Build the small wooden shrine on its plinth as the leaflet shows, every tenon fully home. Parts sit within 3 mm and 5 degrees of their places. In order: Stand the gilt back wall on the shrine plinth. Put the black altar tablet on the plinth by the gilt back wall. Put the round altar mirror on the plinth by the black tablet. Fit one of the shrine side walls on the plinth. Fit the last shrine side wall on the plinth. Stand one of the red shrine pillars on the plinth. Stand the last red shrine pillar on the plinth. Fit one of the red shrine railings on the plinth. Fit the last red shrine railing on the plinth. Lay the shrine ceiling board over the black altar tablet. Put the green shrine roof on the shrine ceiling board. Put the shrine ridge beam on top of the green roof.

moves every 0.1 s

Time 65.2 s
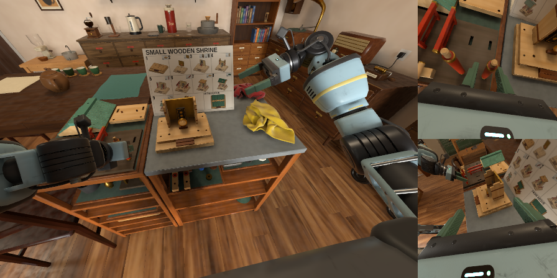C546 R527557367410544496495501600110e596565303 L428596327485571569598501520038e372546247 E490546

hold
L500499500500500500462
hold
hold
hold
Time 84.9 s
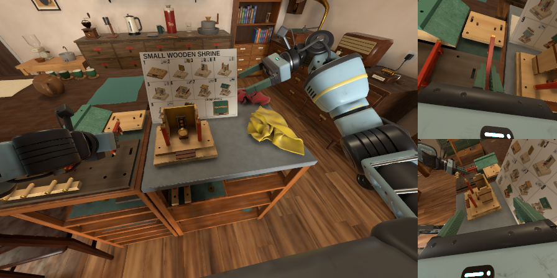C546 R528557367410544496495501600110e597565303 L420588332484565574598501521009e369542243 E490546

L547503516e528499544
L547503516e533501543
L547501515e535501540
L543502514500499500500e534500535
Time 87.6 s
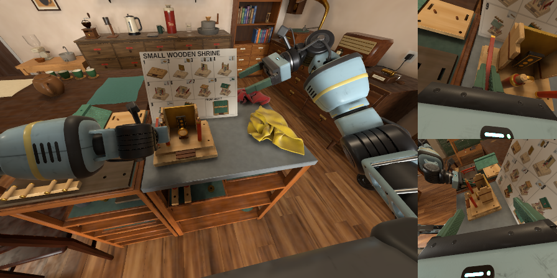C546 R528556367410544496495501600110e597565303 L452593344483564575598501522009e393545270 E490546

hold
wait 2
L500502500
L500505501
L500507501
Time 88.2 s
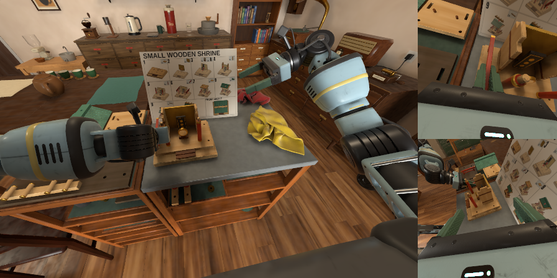C546 R528556367410544496495501600110e596565303 L452595345483563575598501522009e393546271 E490546

L500507500
L500506499
hold
hold
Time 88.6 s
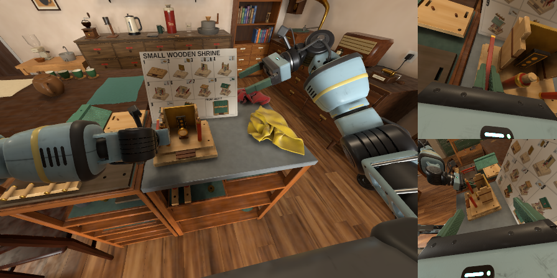C546 R528556367410544496495501600110e596565303 L452596345483563576598500522009e393547270 E490546

hold
L500503499e502498501
L500506499e502499501
hold
L500501500500500500515
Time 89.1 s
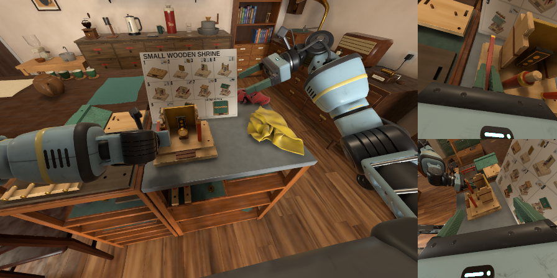C546 R528557367410544496495501600110e596565303 L452598345483563576598500522009e393547271 E490546

L500500500500500500508
hold
L500499500
L500497500
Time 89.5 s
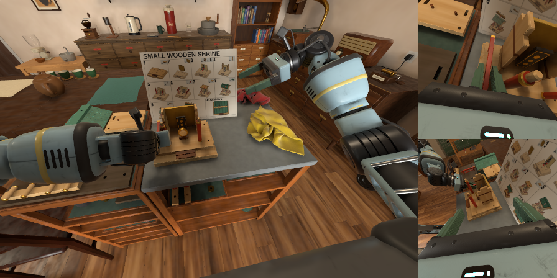C546 R528557367410544496495501600110e596565303 L452598345483563576598500522017e393547271 E490546

L500489500
L499479499
L491469497500500501504
L481466493499500501503
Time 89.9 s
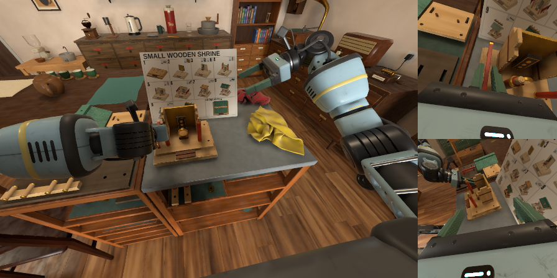C546 R527557367410544496495501600110e596565303 L450590344482563576598501522021e391543269 E490546

L468476489e473484476
L457492486e465494467
L452502484e464502462
L451505484499500499504e465504458
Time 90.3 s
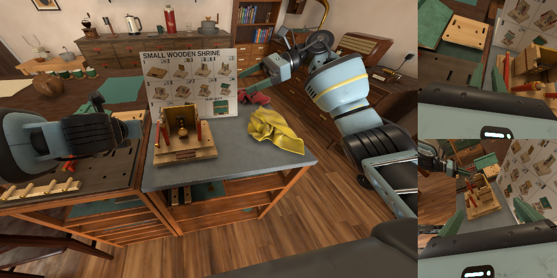C546 R528557367410544496495501600110e597565303 L434584338482564575598501522020e378540256 E490546

L452503484500501499500e470502456
L452504484500501500503e473503455
L452504484e475503453
L452506484499500500500e479505454
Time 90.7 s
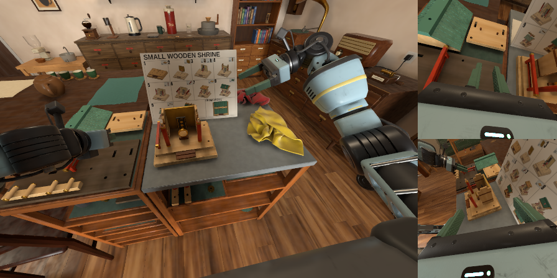C546 R528557367410544496495501600110e596565303 L413586331484564575598501521026e367542237 E490546

L452503484e483504454
L452504484500501500504e487504455
L454506485
L459508487
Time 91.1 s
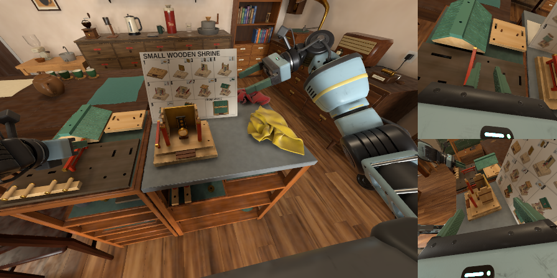C546 R528557367410544496495500600110e597565303 L393588324485564575598501520030e361543218 E490546

L473513491499500500500
L487516496
L496511499
hold
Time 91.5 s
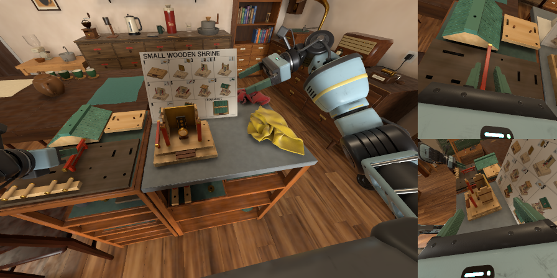C546 R528557367410544496495501600110e596565303 L385593321485565575598501519030e360545212 E490546

hold
hold
hold
L500508499
L500516499500499500500
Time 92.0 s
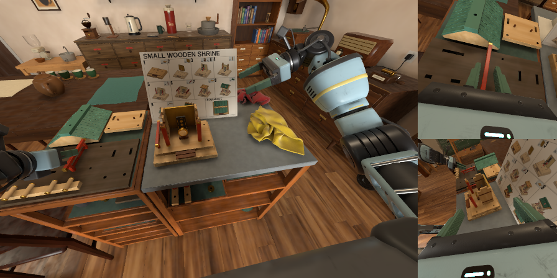C546 R528557367410544496495501600110e596565303 L385594321485565575598501520030e360545212 E490546

L500520499
L500517499
L500510499
hold
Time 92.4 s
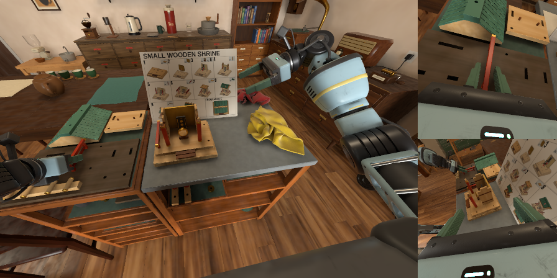C546 R528557367410544496495501600110e597565303 L385601321484565574598501520030e360547213 E490546

L500500500
L500500500500500500470
hold
hold
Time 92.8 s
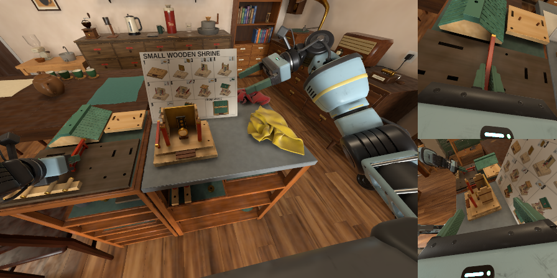C546 R528557367410544496495501600110e596565303 L385601321484565574598501520011e360547213 E490546

hold
hold
hold
L500489500
L500476500
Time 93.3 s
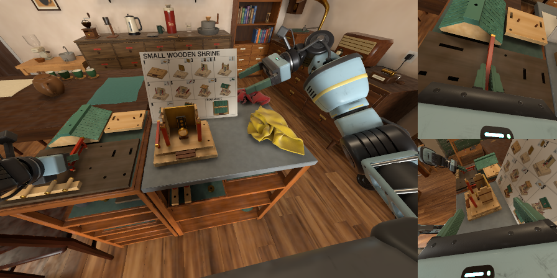C546 R528557367410544496495501600110e597565303 L385600321484565574598501520009e360547213 E490546

L504464501
L510457503e500488503
L520456506e501485514
L531460508
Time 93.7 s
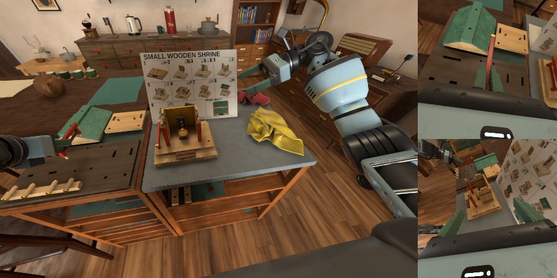C546 R528557367410544496495501600110e597565303 L391581323484565575598501520009e360542214 E490546

L540469511
L546477513
L550485514e514486544
L551487514e519483546
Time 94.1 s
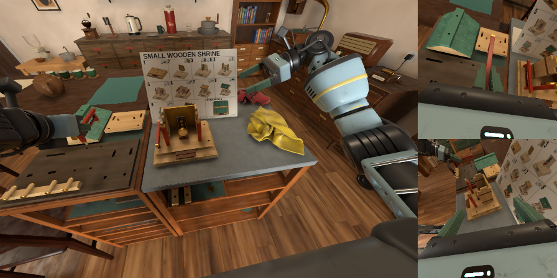C546 R528557367410544496495501600110e597565303 L411571329484565575598501520009e364537231 E490546

L551488514
L551488514
L551488515
L551489514e534487543
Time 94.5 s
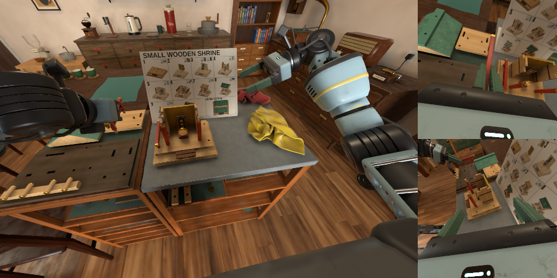C546 R528556367410544496495501600110e596565303 L433565335484565574598501521009e375530250 E490546

L551489514e536485539
L551488514501499500500e541486538
L551489514e544487535
L551487514
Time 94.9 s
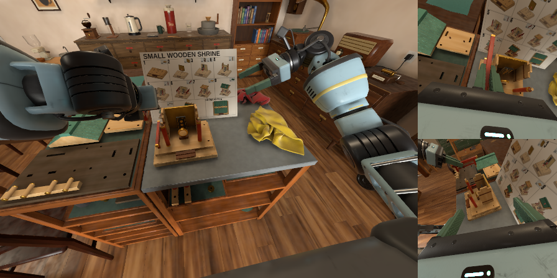C546 R528557367410544496495501600110e596565303 L455561341483564575598501522009e392525267 E490546

L551488514
L551488514
L552489515
L552490515e552492518
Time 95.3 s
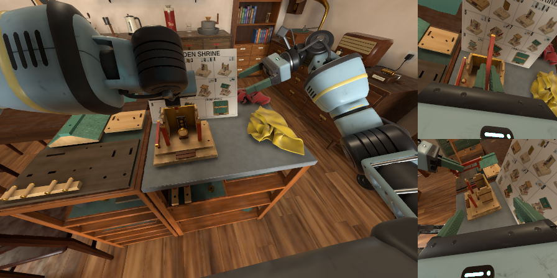C546 R528557367410544496495501600110e596565303 L477556348483565574598501522009e412522278 E490546

L551498514500500500500e551497515
L549508513e549504513
L540525511e540513511
L529540508
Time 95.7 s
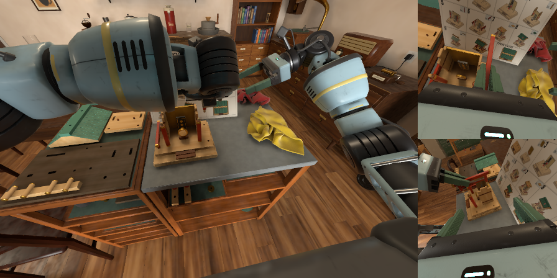C546 R527557367410544496495501600110e596565303 L496562353482565574597501522009e432523284 E490546

L515550505
L506552502
L501552500
L500547500
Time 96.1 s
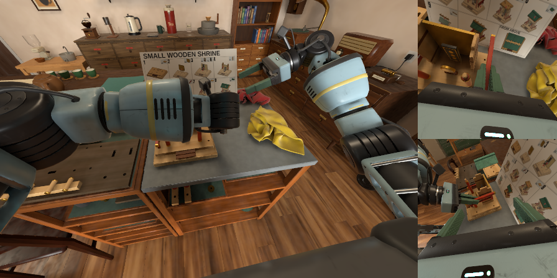C546 R528557367410544496495501600110e597565303 L499582354483564575598501522009e437535287 E490546

L500536500
L500524500e503510501
L500512500
hold
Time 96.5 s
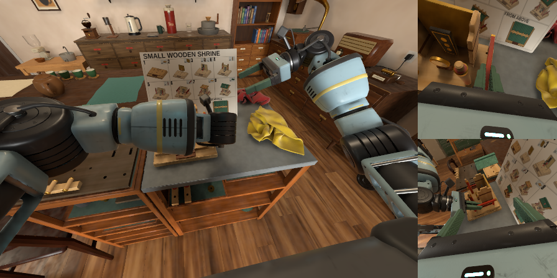C546 R528557367410544496495500600110e596565303 L499593354483564575598501522009e438541287 E490546

hold
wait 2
L498502499
L496504499
L497505500
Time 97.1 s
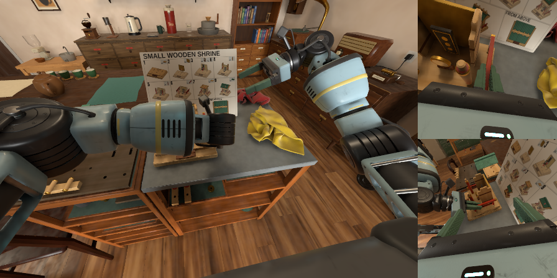C546 R528557367410544496495501600110e596565303 L498594354483564575598501522009e437541287 E490546

L499506500499500500500
L500506500
L500506500
L500504500
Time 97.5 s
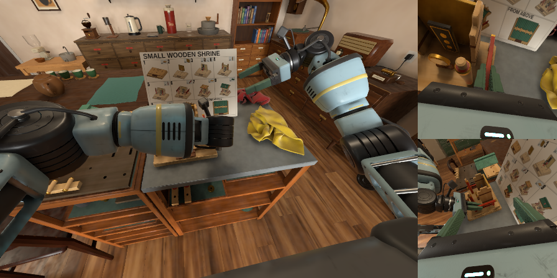C546 R528557367410544496495501600110e596565303 L498596354483565574598501522009e437543287 E490546

hold
hold
hold
L500503500
L500506500
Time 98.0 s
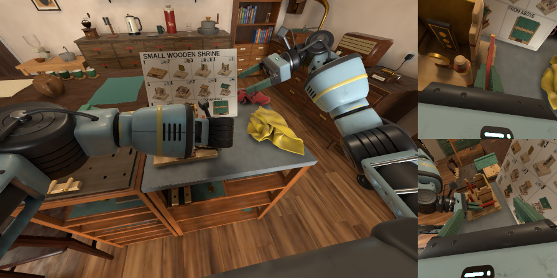C546 R528557367410544496495501600110e596565303 L498597354483565574598501522009e437543287 E490546

hold
L500502500500500500514
L500502500500500500508
hold
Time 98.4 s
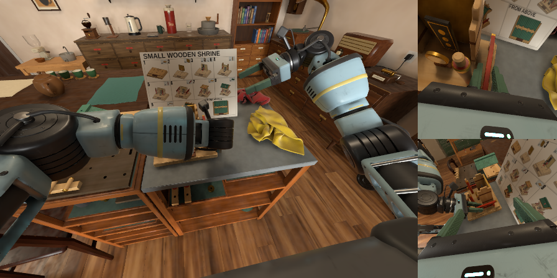C546 R528557367410544496495501600110e596565303 L498598354483565574598501522021e437544287 E490546

hold
L500498500
L500488500
L500476500
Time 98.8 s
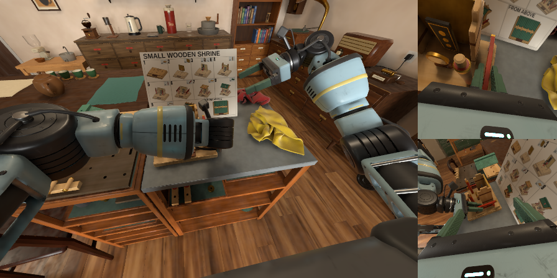C546 R528557367410544496495501600110e596565303 L498596354483565574598501522017e437543287 E490546

L500462500
L499453500500500500505
Re500500500 L496448500e494470496
L491449502500500500507e490470494
